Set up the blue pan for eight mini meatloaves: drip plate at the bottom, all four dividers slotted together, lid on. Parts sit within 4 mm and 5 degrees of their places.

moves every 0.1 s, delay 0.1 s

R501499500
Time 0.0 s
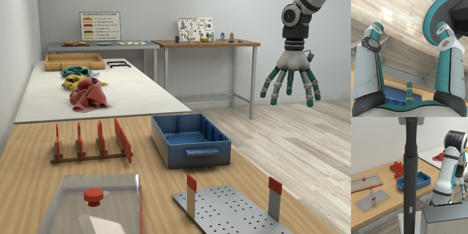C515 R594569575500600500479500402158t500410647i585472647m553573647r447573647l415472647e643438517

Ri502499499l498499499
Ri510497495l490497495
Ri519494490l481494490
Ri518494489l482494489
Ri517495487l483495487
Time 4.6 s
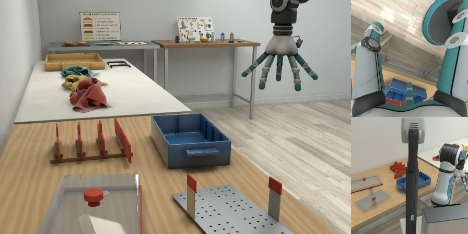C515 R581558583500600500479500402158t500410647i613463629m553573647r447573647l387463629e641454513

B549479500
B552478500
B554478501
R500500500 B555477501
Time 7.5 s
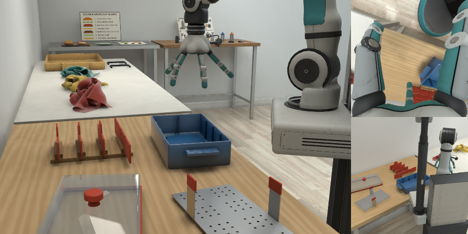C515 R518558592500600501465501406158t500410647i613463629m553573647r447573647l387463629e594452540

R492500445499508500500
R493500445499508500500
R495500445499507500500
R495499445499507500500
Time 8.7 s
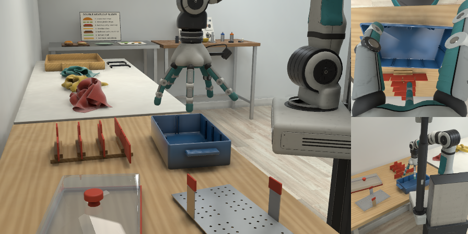C515 R512559519500600502435501424158t500410647i613463629m553573647r447573647l387463629e602452538

R503499445499507500500
R504500445499507500500
R505500445499508500500
R506500445498508500500
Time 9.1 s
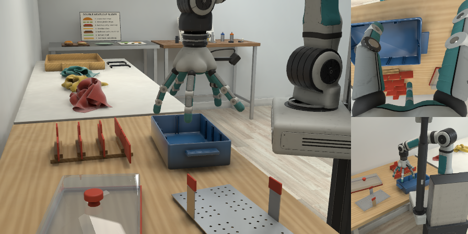C515 R514559494500600501427501432158t500410647i613463629m553573647r447573647l387463629e595452535

R507500445498508500500
R508499446499508500500
R509499445499507500500
R510500445499507500500
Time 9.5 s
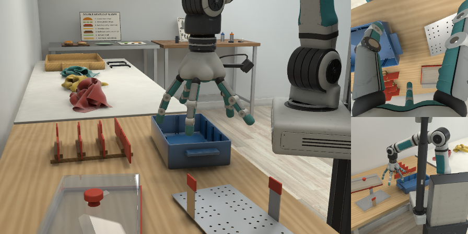C515 R517559467500600501418500443158t500410647i613463629m553573647r447573647l387463629e586453526

R511500446499507500500
R511500446499508500500
R512501446499508500500
R514502446499507500500
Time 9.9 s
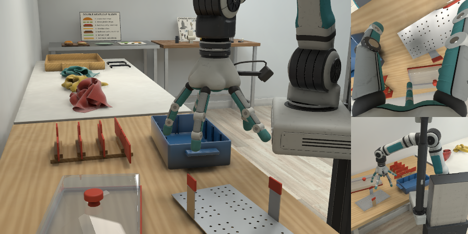C515 R522560443500600501412500453158t500410647i613463629m553573647r447573647l387463629e580457514

R514504448499507500500
R513508452499507500500
R512512460499506500500
R508514475
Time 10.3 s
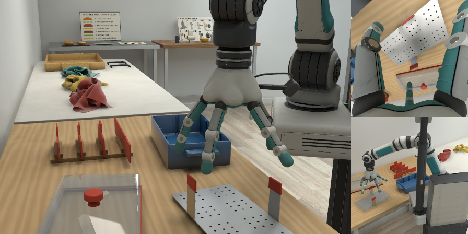C515 R527562423500600501408500461158t500410647i613463629m553573647r447573647l387463629e577461503

R504514490499501500500
R501510498
R500506500
R500502501499500500500
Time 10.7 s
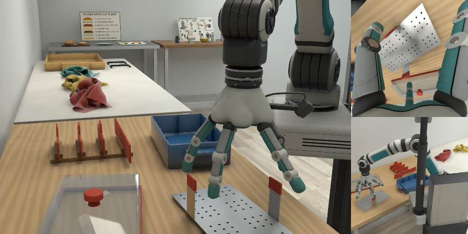C515 R529568416500600501407500464158t500410647i613463629m553573647r447573647l387463629e576464497

hold
hold
hold
hold
R501499502
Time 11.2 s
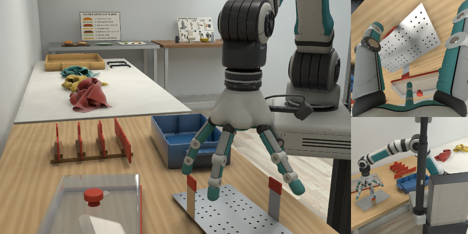C515 R529568416500600500407500464158t500410647i613463629m553573647r447573647l387463629e576464498

hold
hold
hold
R500503503
R499507504
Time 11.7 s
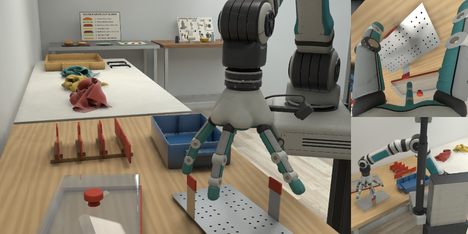C515 R529568416500600500407500464158t500410647i613463629m553573647r447573647l387463629e576464498

R499510504
R499511503
R500509502
R501506501
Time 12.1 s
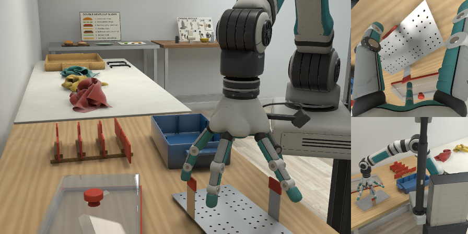C515 R529573418500600500407500464158t500410647i613463629m553573647r447573647l387463629e575465497

R501503501
hold
hold
hold
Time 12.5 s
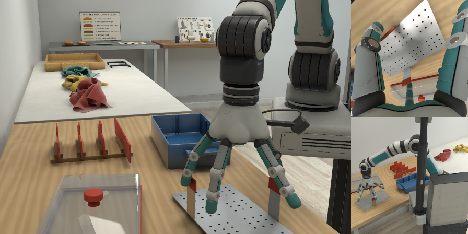C515 R529575418500600500407500464158t500411647i613463629m552572647r448572647l387463629e575465496

Rt500504500m498497500r502497500
Rt500507500m496494500r504494500
Rt500509500m495492500r505492500
Rt500510500m494492500r502497500
Rt500504502i499501501m498498501r502496502l501501501
Rt500510504i496502504m496495503r507489504l504502504
Rt500516504i494502506m493490504r512482505l506502506
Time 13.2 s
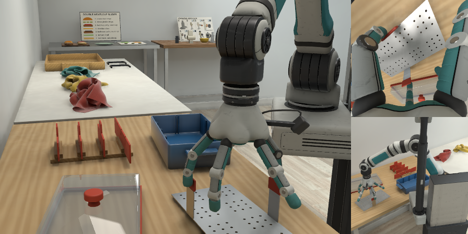C515 R529575418500600500407500464147t500418647i613463629m546563647r450570646l387463629e575465496

Ri494502505l506502505
Rt500518501i492502506m494491500r511481503l508502506
Ri494502505m496495499r510480503l506502505
Ri497501502r510479503l503501502
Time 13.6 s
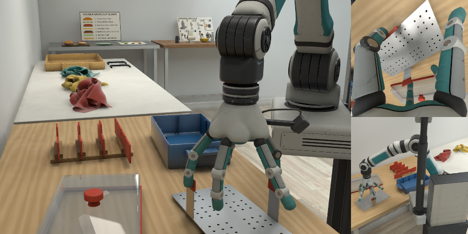C515 R529574418500600500407500464137t500420648i603467638m539553651r453570647l397467638e575465496

Rm499499500r510478503
hold
R500497501
R500491501
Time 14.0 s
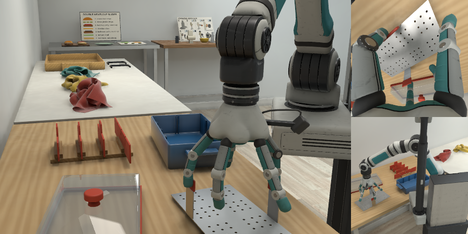C515 R529575418500600500407500464134t500421647i597469642m537550650r453570646l403469642e575465496

R500482504t500514502i503499498m501502500r507480504l497499498
R499474509t500513502r507481504
R497470519t500515502m501501500r509478504
R495469532500501499500t500516502m500499500r510478504
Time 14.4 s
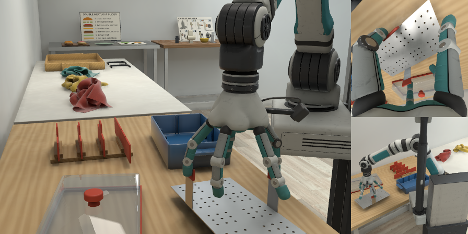C515 R529568419500600500407500464135t500421647i597469642m537551650r452569646l403469642e576463500

R493473543500502499500t500519501m498497499r512476503
R491478549500503500500
R491483551501503500500t500518501
R491487553501502500500t500517502r510477503
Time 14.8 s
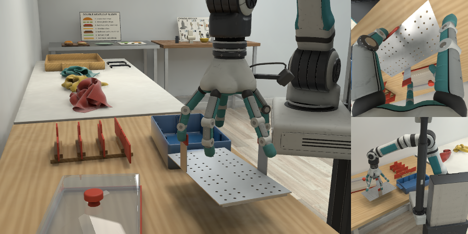C515 R525556439500600499405500467132t500422647i597468642m536549649r452570646l403468642e583455517

R491490554501502500500t500513502m503504500r508480503
R490490554501503500500t500508501m505507500r505483503
R490490554501503500500t500506501m506509499r503486503
R490491554501502500500t500505501m505507499r503488503
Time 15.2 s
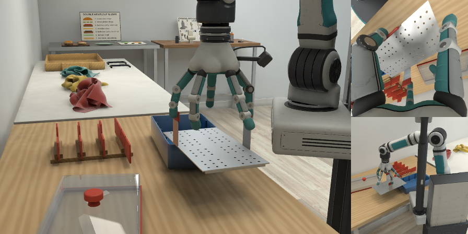C515 R521553459501600499404500470136t500421647i597468642m538552649r452569646l403468642e588453527

R490491554501502500500t500508502m502503500r507486503
R490491554501503501500t500512502m499498500r510484503
R491491554501503501500t500518502m495493501r512480503
R491492554501503500500t500520502m494492501r512479503
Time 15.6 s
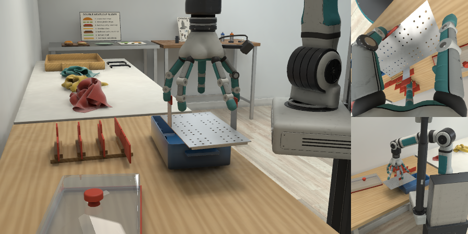C515 R517549482500600499403500474140t500419647i597468642m542557649r452567646l403468642e597452536

R490495554t500520502m495494500r511478503
R490499552502502500500m497496500
R491504546502503500500r510477503
R493509537r510476503
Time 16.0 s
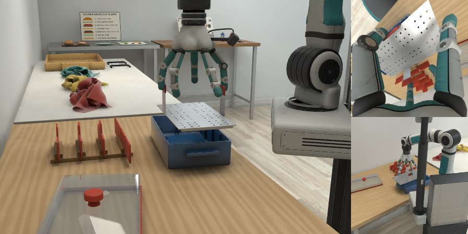C515 R513547505500600499403500477133t500421647i597468642m536549649r453569646l403468642e603452539

R495513526t500514501m502502500r508479503
R498514513t500509501m504506499r506482503
R499512505t500506501m506508499r504485503
R500508502t500504501m506508499r504487503
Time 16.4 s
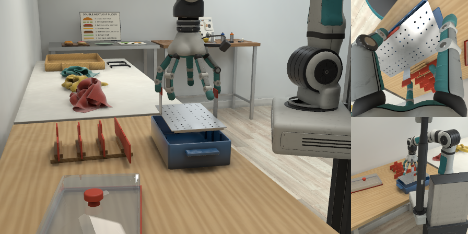C515 R510553516501600499402501479134t500421647i597468642m537551649r452569646l403468642e602452538

R501503501t500504501i503499498m505507499r504490502l497499498
R501500501t500506501i504499497m502503500r506488503l496499497
Rt500511502m499498500r508486503
Rt500518502m494492501r511482503
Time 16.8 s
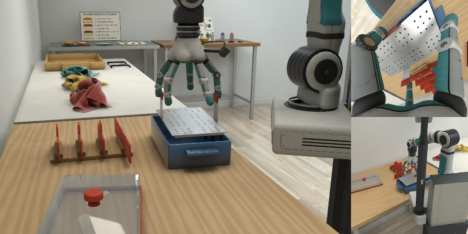C515 R510555517500600500402500479142t500418646i599468641m543559648r451567646l401468641e601452537

Rt500521502i502499498m493490501r512480503l498499498
Rt500521502i502499498r512478503l498499498
Rm497495500r511476503
Rt500518501i503499498m499498500r509477503l497499498
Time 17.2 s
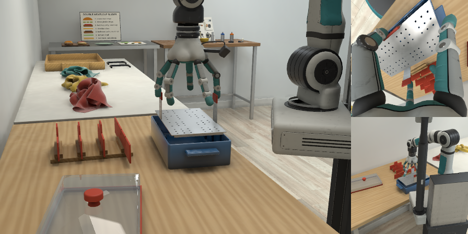C515 R510555517500600500402500479132t500421647i596469642m536550649r453569646l404469642e601452537

Rt500514501m501502500r508479503
Rt500509501m504506500r505482503
Rt500506501m506508499r504484503
Rt500508501m504505499r506483503
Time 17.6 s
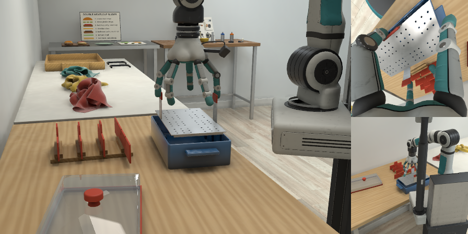C515 R510555517500600500402500479134t500421647i597468642m537551649r452568646l403468642e601452537

R500500501500500499500t500516502i503499497m498497500r511479503l497499498
R498503501499500496500t500521502i503499498m495493500r514478503
R497506501499500494500m495493500r514477503
R498506501t500519502m497497500r511478503
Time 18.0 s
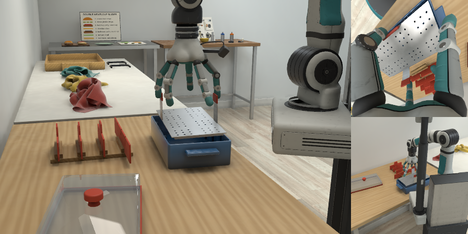C515 R510556517504600499402504479133t500421647i598468642m537550649r453568646l401468640e596452536

R500505501t500516501i501500499m500501500r508478503
R502504501t500512501m503504500r506481503
R502504501t500508501m505507500r505483503l501500500
R501504501t500507501i498501501m505507499r505486502
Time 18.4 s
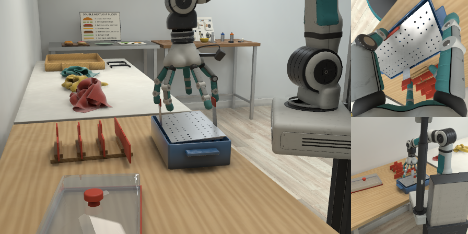C515 R509559517506600499402506479134t500421646i599468640m537551649r452568646l400468640e595452536

R500504501t500506501m505506499r505489502l498499499
R498503502t500505501i499500500m504505499r505490502l494498496
R499502503i501499499r504491502l492497494
R501504502500499501500t500508501m500501500r506489502l493498495
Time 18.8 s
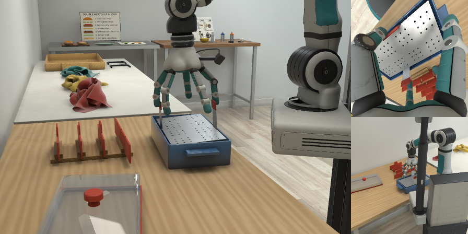C515 R509561517506600499402506479141t500419646i597469641m542558648r452568646l402468641e593452536

R503506501500499502500t500513502i500500499m497496501r507486503l496499497
R503507501501500503500t500518502i498501501m494491501r509481503l498500499
R503505501t500522502i496502502m492489501r509476503l501501501
R503502501500501501500i495502503m494491500r507475502l503501502
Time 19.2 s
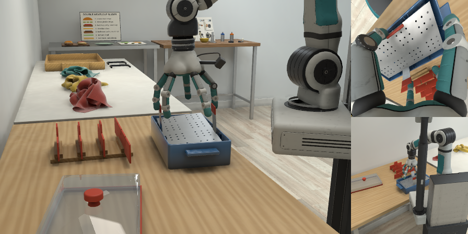C515 R509564517503600500403503478125t500430648i597469641m539553648r459563647l396466637e594452536

R504501501t500489499i516495488m507510498r495501499l490497491
Ri517494488r493503498
Ri516495488r493503498
Ri506498495r495500499
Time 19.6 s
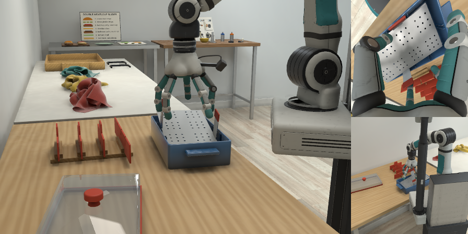C515 R509565517503600500403503478133t500426647i609465633m543559647r456563646l389464631e594452536

Rr497498500
R501499501500500500500
Rr500496501
Rt500498500m501502500r500497501
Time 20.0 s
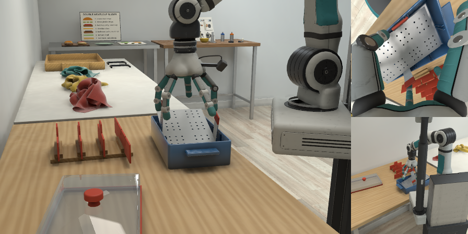C515 R509565517503600500403503478138t500424647i612464630m544561647r453564645l387464629e594452536

Rt500494500m503504500r498500501
Rt500492500m505507500r495504501
Rt500490500m506508500r493507501
Rt500492500m505507500r493508500
